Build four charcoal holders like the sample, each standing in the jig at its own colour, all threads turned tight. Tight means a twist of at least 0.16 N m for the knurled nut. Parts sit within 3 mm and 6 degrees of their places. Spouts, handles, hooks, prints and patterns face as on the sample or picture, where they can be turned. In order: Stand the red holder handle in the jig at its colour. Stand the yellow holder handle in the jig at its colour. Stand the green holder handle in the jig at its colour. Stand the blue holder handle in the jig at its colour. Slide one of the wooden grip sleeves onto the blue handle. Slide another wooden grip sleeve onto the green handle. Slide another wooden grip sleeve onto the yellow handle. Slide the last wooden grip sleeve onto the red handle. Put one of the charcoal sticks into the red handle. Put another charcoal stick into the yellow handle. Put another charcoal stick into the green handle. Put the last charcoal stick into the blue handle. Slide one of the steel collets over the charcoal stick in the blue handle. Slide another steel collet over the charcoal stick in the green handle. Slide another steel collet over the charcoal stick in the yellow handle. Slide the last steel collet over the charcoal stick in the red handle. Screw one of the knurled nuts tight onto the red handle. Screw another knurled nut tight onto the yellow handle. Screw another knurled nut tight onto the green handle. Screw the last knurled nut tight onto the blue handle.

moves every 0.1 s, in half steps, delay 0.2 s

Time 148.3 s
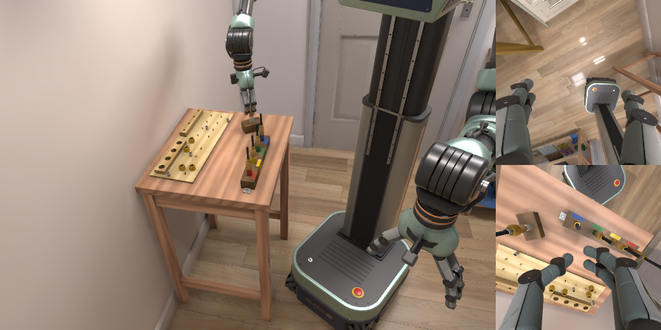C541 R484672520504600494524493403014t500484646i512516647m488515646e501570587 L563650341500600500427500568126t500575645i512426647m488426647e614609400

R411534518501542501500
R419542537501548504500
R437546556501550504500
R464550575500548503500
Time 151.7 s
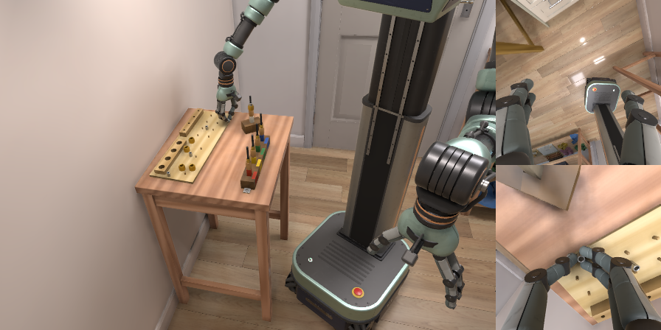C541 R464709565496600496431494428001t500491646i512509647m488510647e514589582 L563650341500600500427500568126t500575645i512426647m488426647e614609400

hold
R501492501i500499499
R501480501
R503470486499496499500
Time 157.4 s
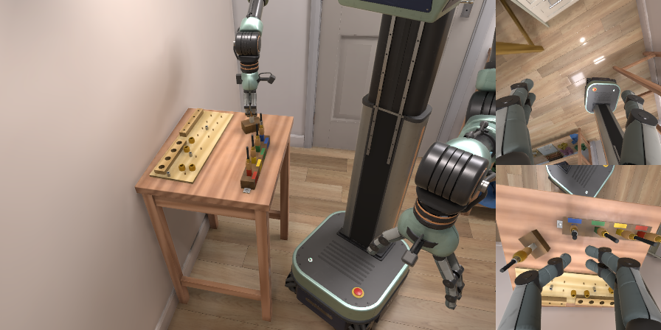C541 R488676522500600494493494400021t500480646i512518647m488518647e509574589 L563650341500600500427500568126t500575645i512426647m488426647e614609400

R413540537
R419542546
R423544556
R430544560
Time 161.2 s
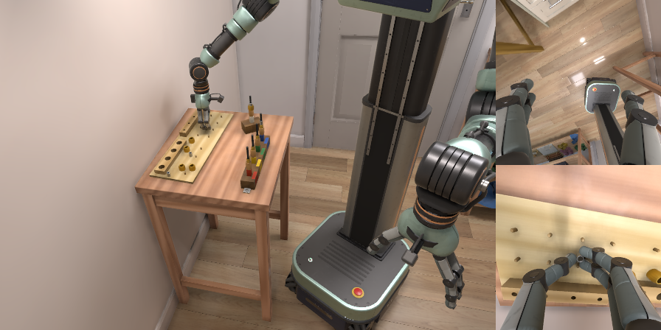C541 R443709553500600494493494400002t500489646i512509647m488508647e502598565 L563650341500600500427500568126t500575645i512426647m488426647e614609400

Ri500500499m500499499
Rt500503499
R501492501
R501480501
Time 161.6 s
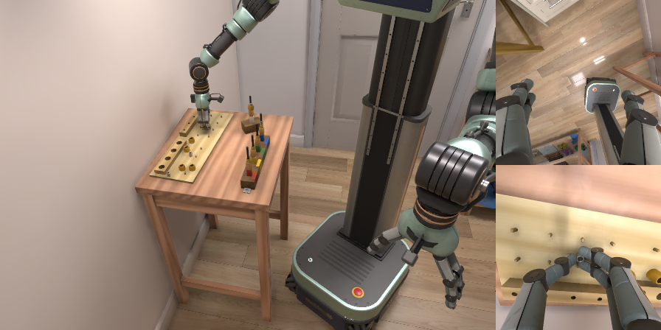C541 R443709553500600494493494400001t500489646i512508646m488508647e502598565 L563650341500600500427500568126t500575645i512426647m488426647e614609400

R509468494499496501500
R524456482499490501500
R540450466500484500500
R556442451501478499500
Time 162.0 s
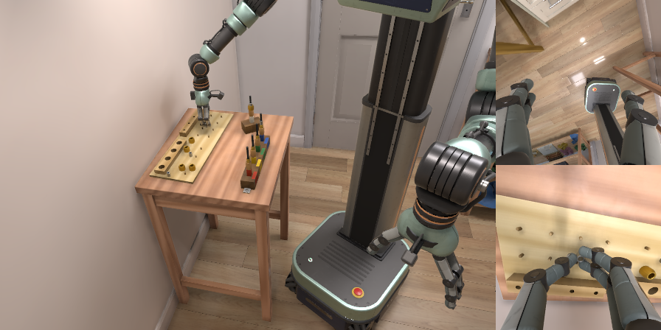C541 R444705552499600494495494400001t500490646i512509646m488508647e503595569 L563650341500600500427500568126t500575645i512426647m488426647e614609400

R563442444500474500500
R567444440499472499500
R568446438499472499500
R568446438500472500500
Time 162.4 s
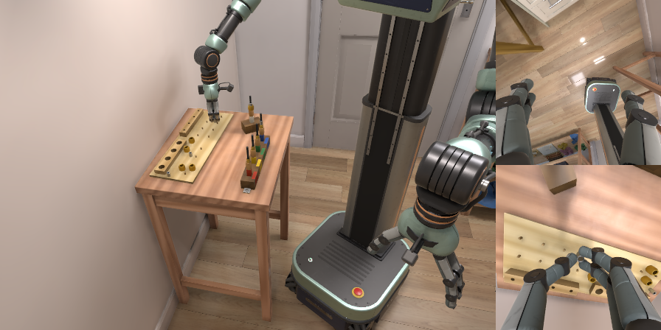C541 R455693542500600495512495401001t500490646i512509646m488508647e504584580 L563650341500600500427500568126t500575645i512426647m488426647e614609400

R567448440500470500500
R568450441499470499500
R570448437499470499500
R570450437499470499500
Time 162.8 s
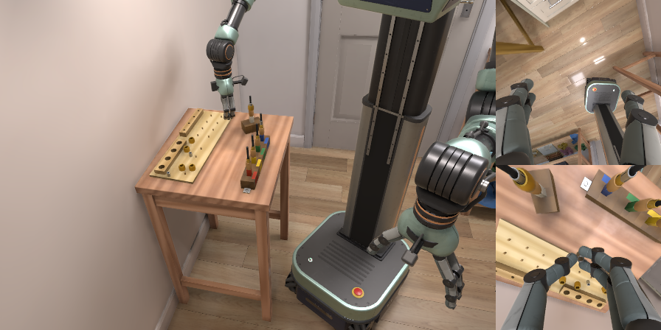C541 R470682528501600495534495406001t500490646i512509646m488508647e503576585 L563650341500600500427500568126t500575645i512426647m488426647e614609400

R570454440499472499500
R568456438499472499500
R563464444500474500500
R551476455500478500500
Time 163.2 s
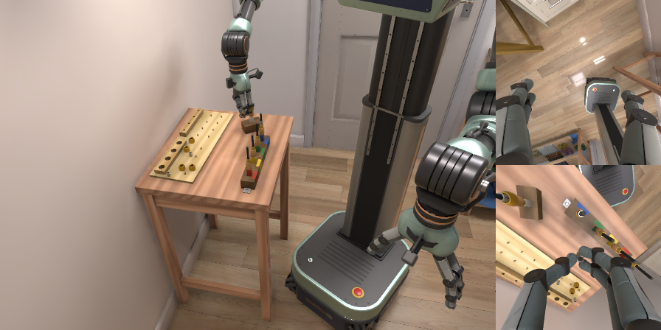C541 R485671515503600495553494416001t500490646i512509646m488508647e506577586 L563650341500600500427500568126t500575645i512426647m488426647e614609400

R536490468500484500500
R520506483
R509514494499496499500
R503510500499498499500
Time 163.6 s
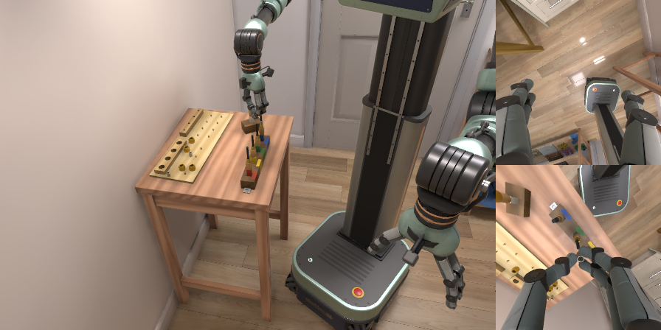C541 R494668506504600495565494424001t500490646i512509646m488508647e521592581 L564650341500600500427500568126t500575645i512426647m488426647e614609400

R500504503
hold
hold
hold
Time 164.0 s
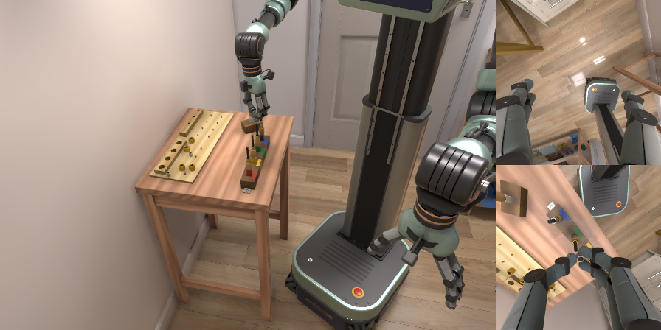C541 R494670506504600495566494425001t500490646i512509646m488508647e525595579 L563650341500600500427500568126t500575645i512426647m488426647e614609400

hold
hold
R503500503
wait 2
R501498501
hold
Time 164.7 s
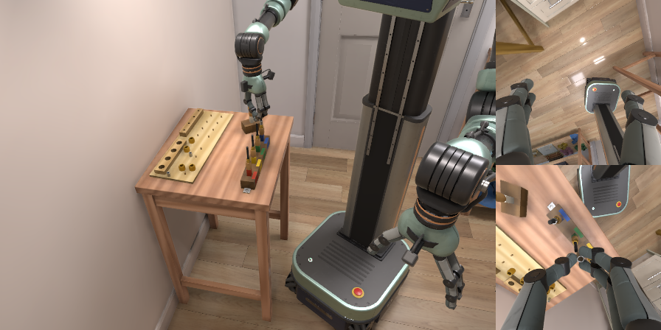C541 R495670506504600495565494425001t500490646i512509646m488508647e525595579 L563650341500600500427500568126t500575645i512426647m488426647e614609400

R501500501
R499508504501500501500
R496518507
R497520506
R500520503
R501528501
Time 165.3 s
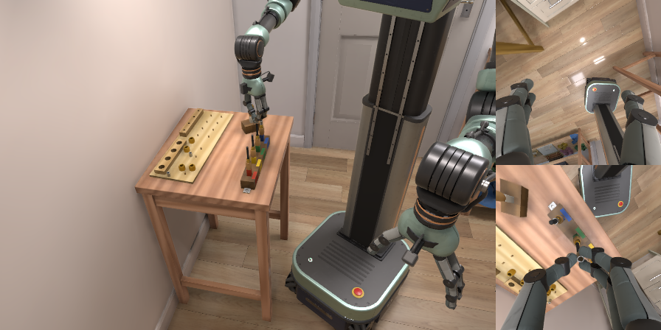C541 R494672506504600496565494425001t500490646i512509646m488508647e526596579 L563650341500600500427500568126t500575645i512426647m488426647e614609400

R501536501
R503538500
R501536499
R500528500
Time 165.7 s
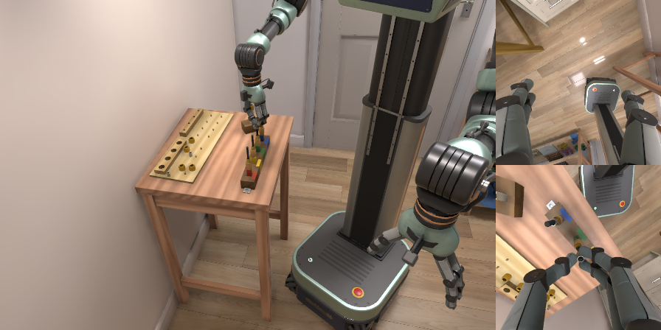C541 R494679507504600496565494425001t500490646i512509646m488508647e530599576 L563650341500600500427500568126t500575645i512426647m488426647e614609400

R501520501
hold
hold
hold
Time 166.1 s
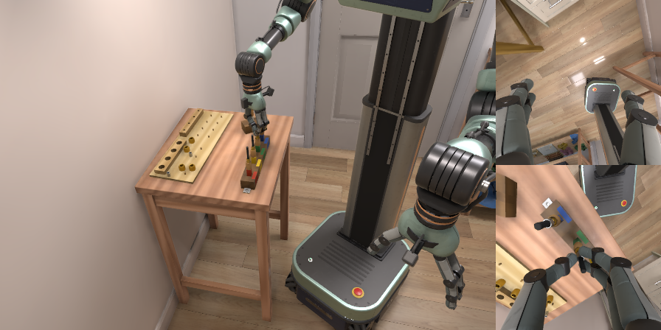C541 R494685506504600496565494425001t500490646i512509646m488508647e534603572 L563650341500600500427500568126t500575645i512426647m488426647e614609400

R503498500t500501500m500499500
Rt500501500i500499500m500499500
R503500497t500498500i500502500m500502500
R504500499t500497500i500503500m500503500
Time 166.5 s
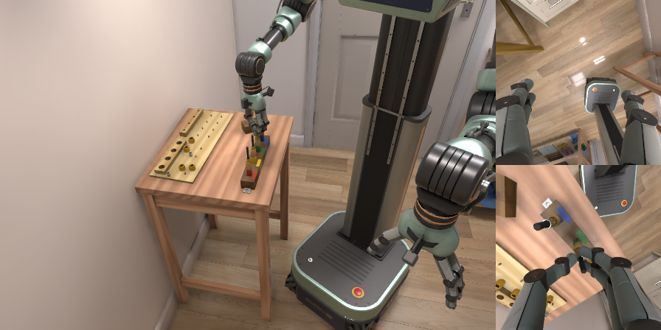C541 R494685506504600496565494425001t500490646i512509646m488508647e535603572 L563650341500600500427500568126t500575645i512426647m488426647e614609400

R504498499t500496500i500505500m500504500
R504496499t500493500i500508500m500509500
R503486500t500493499
R501472501
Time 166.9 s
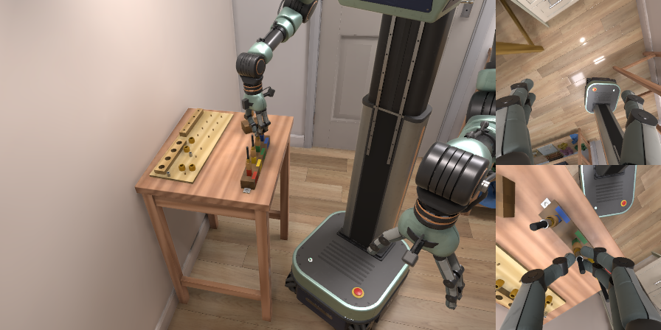C541 R494685506504600496565494425009t500486646i512512646m488511647e535604571 L563650341500600500427500568126t500575645i512426647m488426647e614609400

R501452501t500498500
R499438501500502500500i500501500
R483448503501514501500
R462468504501528501500
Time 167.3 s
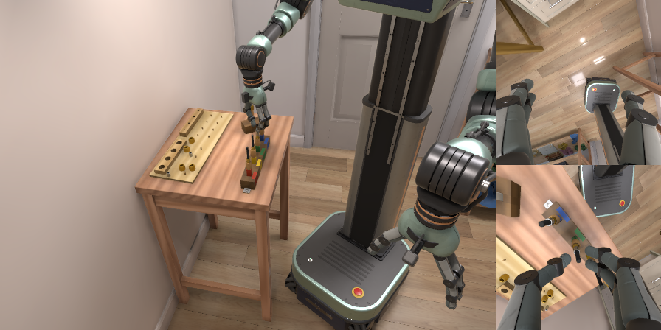C541 R495678506503600496565495425021t500480645i512518646m488518647e533601574 L563650341500600500427500568126t500575645i512426647m488426647e614609400

R435496505500544500500
R415520508500558500500
R405532509500564500500
R408538509500564500500
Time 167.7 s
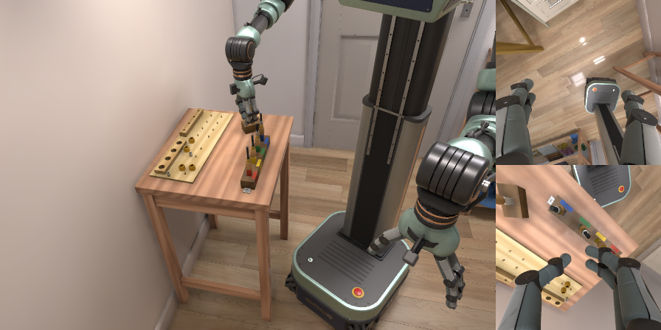C541 R484673506502600496544495410021t500480646i512518647m488518647e520595578 L564650341500600500427500568126t500575645i512426647m488426647e614609400

R408544509501566501500
R412546508500564503500
R412548508499562501500
R412550508499562501500
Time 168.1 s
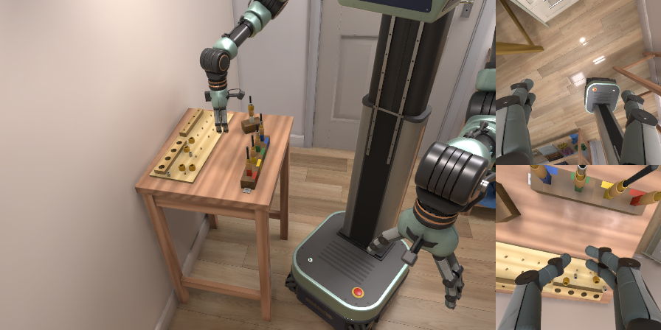C541 R463683508500600496496496400021t500480646i512518647m488518647e511599571 L563650341500600500427500568126t500575645i512426647m488426647e614609400

R415554508499560501500
R416556509500558503500
R431550506500550503500
R448544507499538501500
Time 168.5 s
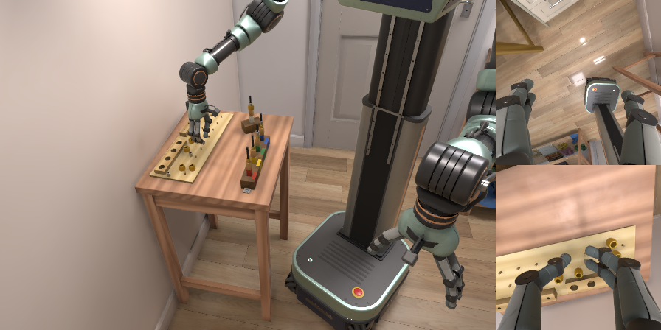C541 R443695510498600495452495413021t500480646i512518647m488518647e505605558 L563650341500600500427500568126t500575645i512426647m488426647e614609400

R469532505499524501500
R486520503500512503500
R496510501
hold
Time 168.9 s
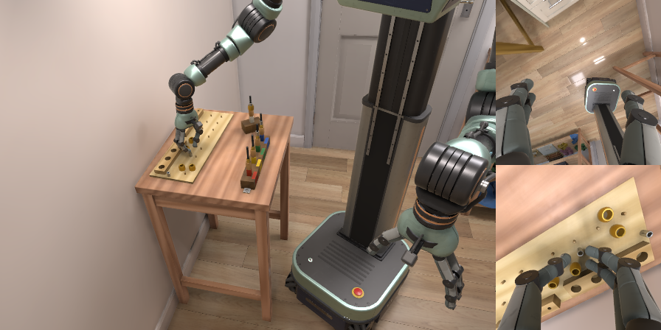C541 R433704511497600495431494428021t500480646i512518647m488518647e499607544 L563650341500600500427500568126t500575645i512426647m488426647e614609400

hold
hold
R500510500t500502499i500499500m500498499
R501520499500502500500
R501520499
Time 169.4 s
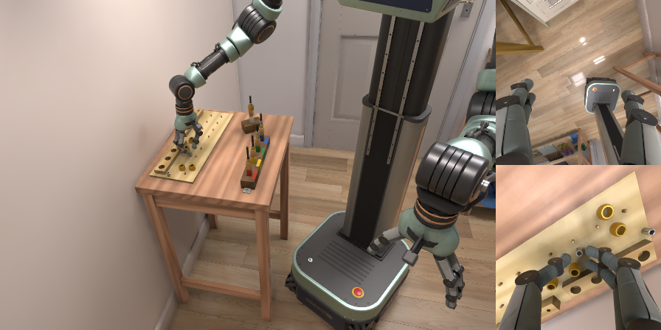C541 R432705511496600496431494428021t500480646i512518647m488518647e498608543 L563650341500600500427500568126t500575645i512426647m488426647e614609400

R503514500t500501500m500499500
R503508500
hold
Rm500499500
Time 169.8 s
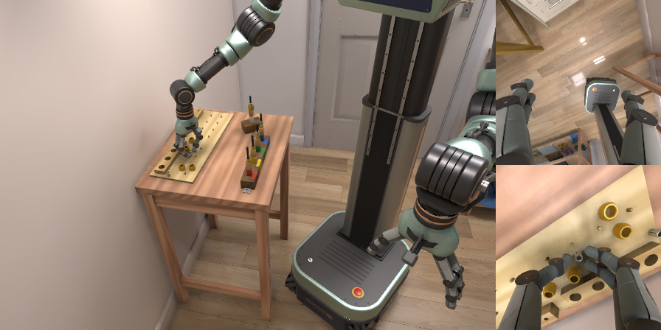C541 R432709510496600496430494429018t500482645i512517646m488516646e498608539 L563650341500600500427500568126t500575645i512426647m488426647e614609400

Rt500501500i500499500
Rt500502500i500497500m500497500
Rt500504500i500495500m500496500
Ri500495500m500496500
Rt500504500i500495500m500496500
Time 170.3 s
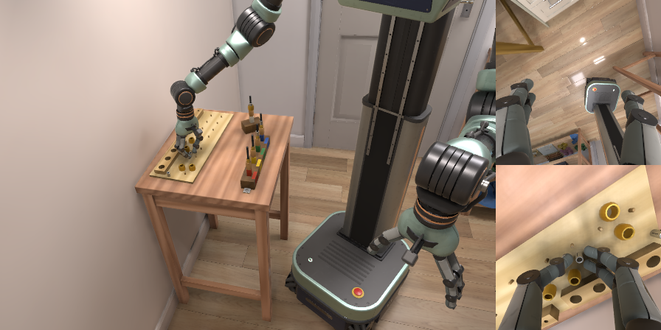C541 R432709510496600496430494429014t500484645i512516646m488514646e497608538 L563650341500600500427500568126t500575645i512426647m488426647e614609400

Rt500504500i500495500m500496500
Rt500504500i500495500m500496500
Rt500504500i500495500m500495500
Rt500499500i500495500m500501500
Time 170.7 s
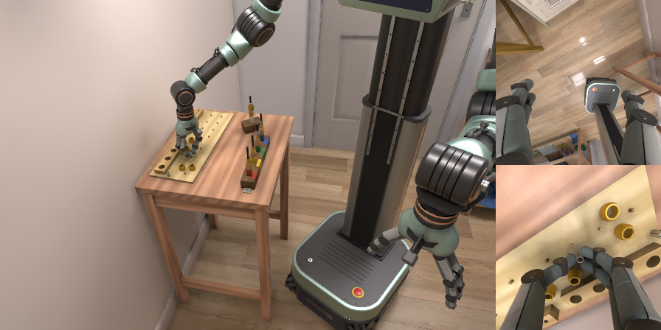C541 R432709510496600496430494429004t500489645i512510647m488510647e497608538 L563650341500600500427500568126t500575645i512426647m488426647e614609400

R501496501t500501499i500500499m500499499
R501486501i500501499
R506472500500498500500t500503499i500501499m500497499
R520458495500496500500i500499500
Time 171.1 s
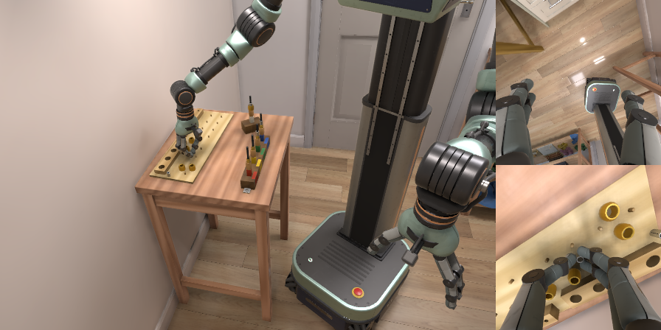C541 R432709510496600496430494429002t500489645i512507646m488509646e497608538 L563650341500600500427500568126t500575645i512426647m488426647e614609400

R540448489500494500500t500502500m500498500
R561442482500490500500
R577438475500488500500
R584434471500486500500
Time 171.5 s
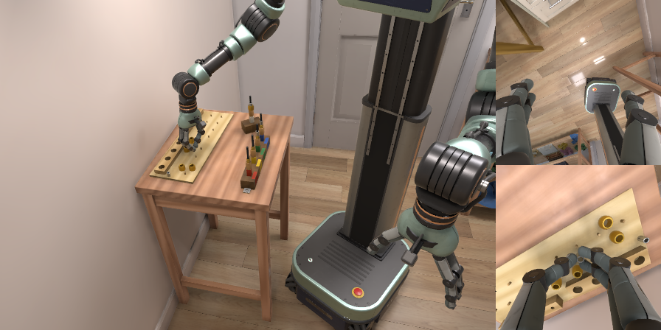C541 R436701509496600496432494427001t500490645i512508646m488509647e501608547 L563650341500600500427500568126t500575645i512426647m488426647e614609400

R585436470499486499500
R585440470499484499500
R585442470499484499500
R585444470500486500500
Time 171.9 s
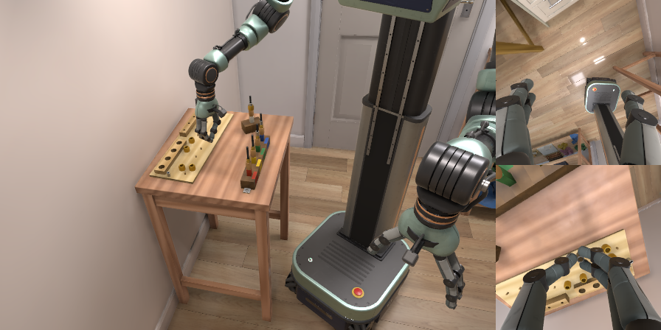C541 R456686502496600495441494419001t500490645i512508647m488509647e510606559 L564650341500600500427500568126t500575645i512426647m488426647e614609400

R587444468500486500500
R588446470499484499500
R587452471500484497500
R575462474501488499500
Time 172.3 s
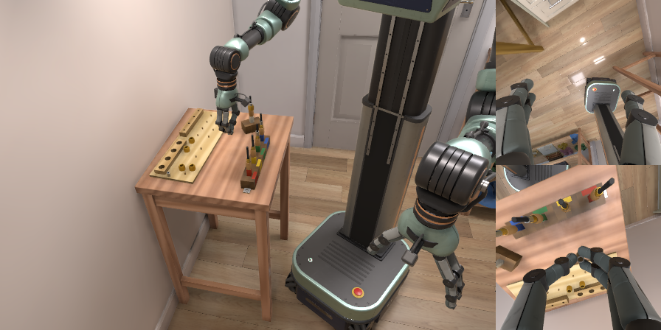C541 R474674495496600495450493413001t500490645i512508647m488509647e519606564 L563650341500600500427500568126t500575645i512426647m488426647e614609400

R558476479500490500500
R537496489
R518510496
R506512500500498500500
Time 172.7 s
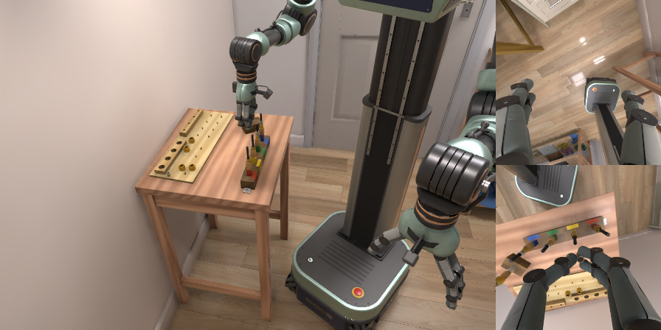C541 R489667490497600494458494409001t500490645i512508647m488509647e533611560 L564650341500600500427500568126t500575645i512426647m488426647e614609400

R501508501
hold
hold
hold
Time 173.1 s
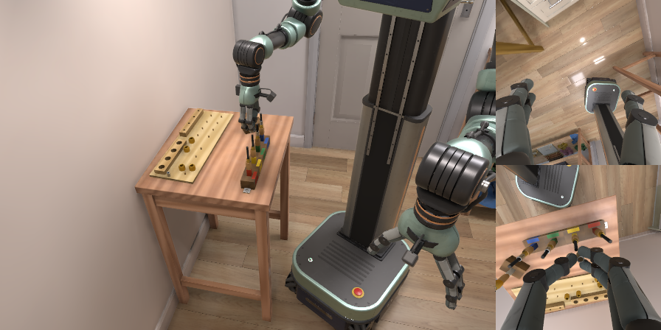C541 R490670490497600495459494409001t500490645i512508647m488509647e538612558 L563650341500600500427500568126t500575645i512426647m488426647e614609400

R504510504501500501500
R508520506503500503500
R508520506503500503500
R504520504
R500528503
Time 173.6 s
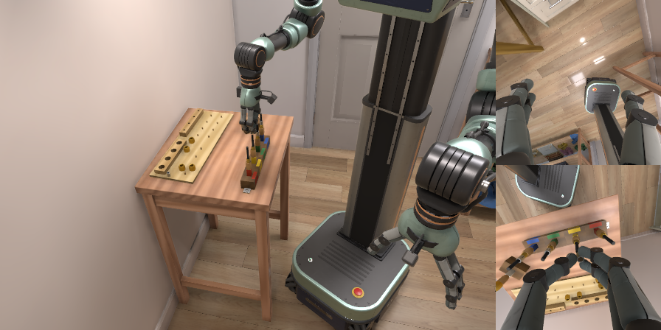C541 R491671490497600495459494409001t500490645i512508647m488509647e540612557 L563650341500600500427500568126t500575645i512426647m488426647e614609400

R501536501
R501538501
R500536503
R500528503
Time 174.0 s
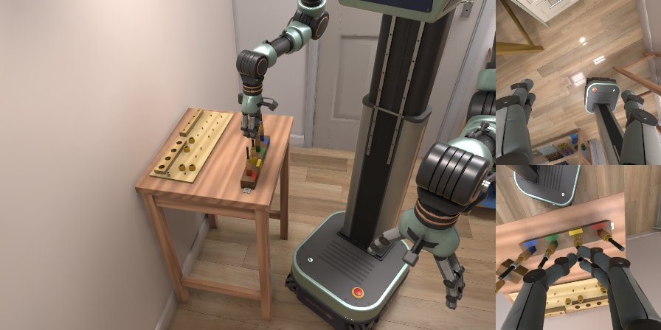C541 R491678491496600496459495409001t500490645i512508647m488509647e543613555 L564650341500600500427500568126t500575645i512426647m488426647e614609400

R501518501
R501508501
hold
hold
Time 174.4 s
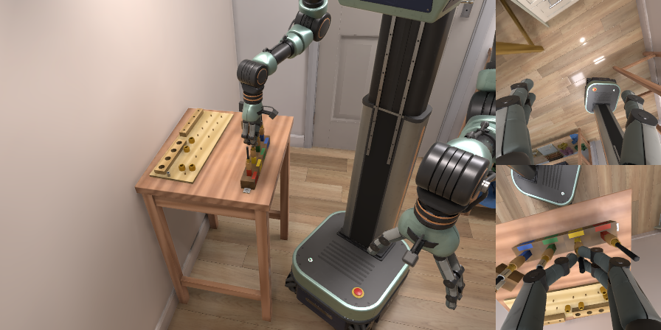C541 R491685491496600496459495409001t500490645i512508647m488509647e544614554 L564650341500600500427500568126t500575645i512426647m488426647e614609400

hold
R500498500t500501500i500499500
R499498499t500501500i500499500m500499500
R500498497t500498500i500502500m500502500
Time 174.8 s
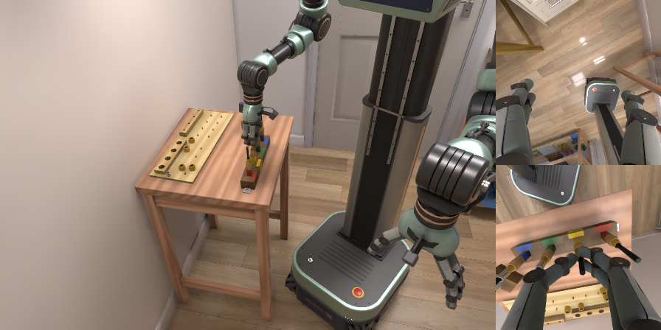C541 R491685491496600496459495409001t500490645i512508647m488509647e544614553 L564650341500600500427500568126t500575645i512426647m488426647e614609400

R500498497t500497500i500503500m500503500
R499498499t500496500i500505500m500505500
R499496499t500492500i500509500m500508500
R500486500i500508500m500507500
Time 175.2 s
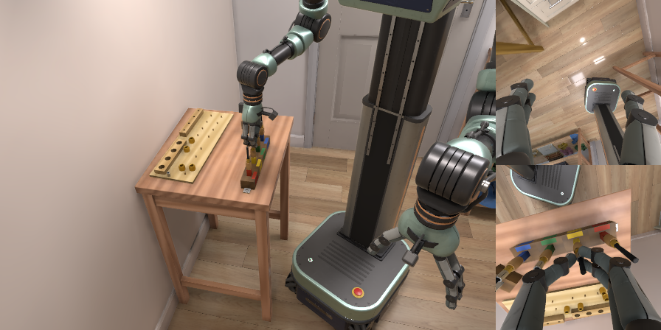C541 R491685490496600496459495409004t500488646i512509647m488510647e544614553 L564650341500600500427500568126t500575645i512426647m488426647e614609400

R501470501i500506500
R501448501
R496434501
R475442500500498500500
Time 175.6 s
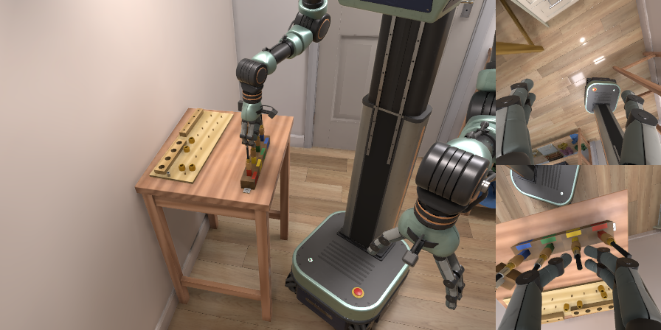C541 R491682490496600496459495409020t500481646i512517647m488518647e543614553 L563650341500600500427500568126t500575645i512426647m488426647e614609400

R449462497500494500500
R419480495499492499500
R401496493499490499500
R393504493499490499500
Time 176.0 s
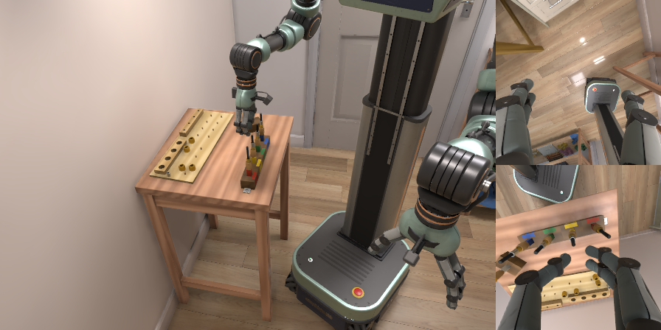C541 R487671489495600496461495408021t500480646i512518647m488518647e534613556 L564650341500600500427500568126t500575645i512426647m488426647e614609400

R393510493499490499500
R397514495500488500500
R398516493500488500500
R398520493499490501500
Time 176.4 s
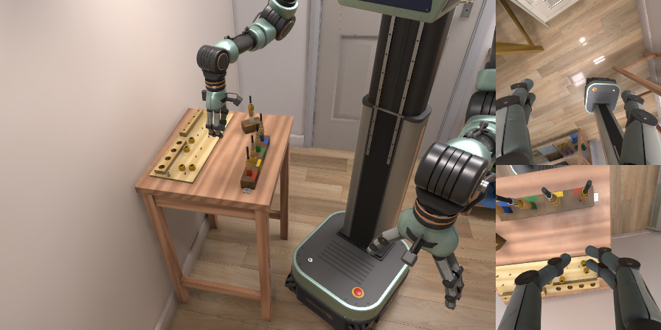C541 R462672487497600495468495405021t500480646i512518647m488518647e513610553 L563650341500600500427500568126t500575645i512426647m488426647e614609400

R395524493499490501500
R398526493500490500500
R400528492500490500500
R412530493499490501500
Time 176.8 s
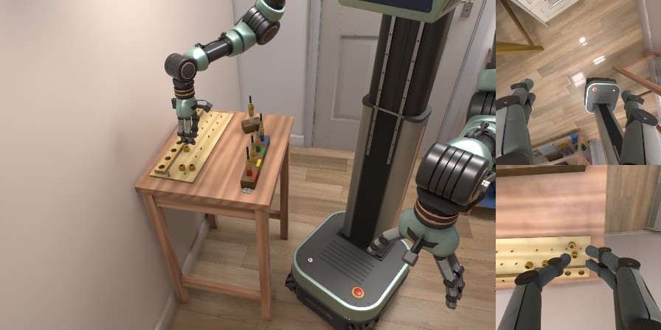C541 R439676486498600495476494403021t500480646i512518647m488518647e500609541 L563650341500600500427500568126t500575645i512426647m488426647e614609400

R429528496500492503500
R456524498501496501500
R480518500
R494510503
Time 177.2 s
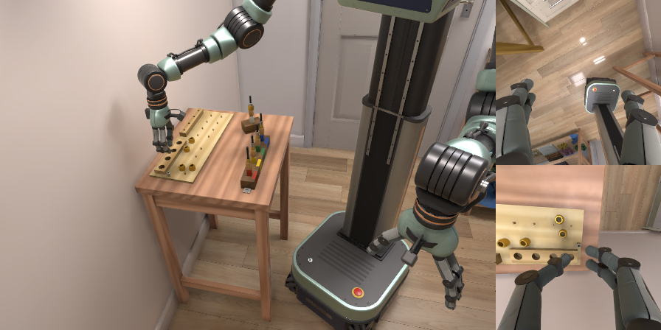C541 R419683484499600494483494402021t500480646i512518647m488518647e488604525 L563650341500600500427500568126t500575645i512426647m488426647e614609400

hold
R503496500499498501500
hold
R501498501
